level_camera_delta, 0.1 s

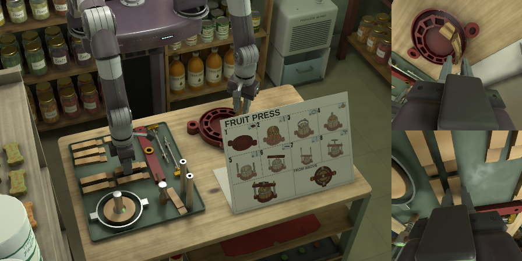R -219 1264 1136, 1 100 0, -33 0 94, 23. L 159 1161 1307, 0 100 0, 87 0 -49, 24. Base. Camera 2173, 0 69 72, 100 -1 0

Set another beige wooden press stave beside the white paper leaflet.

R505483505501500496477 L489480499497517505500
